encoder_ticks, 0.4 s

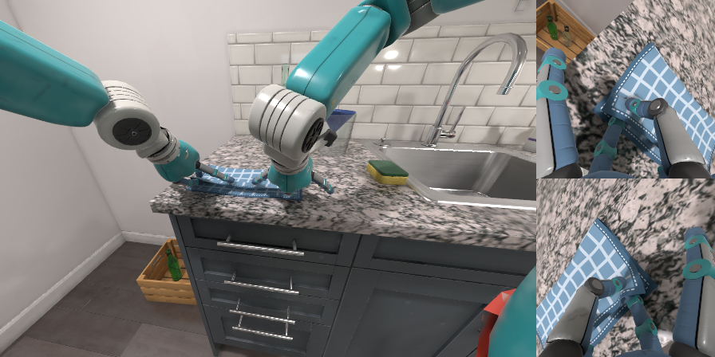R joints 86 53 -111 128 -131 92 153, 401 -306 25, 42 -49 -76, -49 58 -65, 0, tips 0 -8 123, 83 0 118, 0 4 126, -86 0 117. L joints 98 2 -114 56 86 -22 -134, 565 -147 26, 45 -46 -77, 54 -54 64, 0, tips 0 9 123, 84 0 118, 0 -3 126, -86 0 117. Torso joints 513. Camera 150 -55 226, 71 -53 -46, -59 -80 0
3026,2646,782,3505,553,3095,3790,0,0,-8,123,83,0,118,0,4,126,-86,0,117,3163,2067,746,2689,3027,1801,524,0,0,9,123,84,0,118,0,-3,126,-86,0,117,513

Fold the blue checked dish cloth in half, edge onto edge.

3033,2649,788,3516,562,3104,3792,21,0,-17,123,96,0,108,0,17,123,-96,0,109,3177,2077,742,2715,3010,1803,553,20,0,17,123,97,0,109,0,-16,123,-97,0,108,513
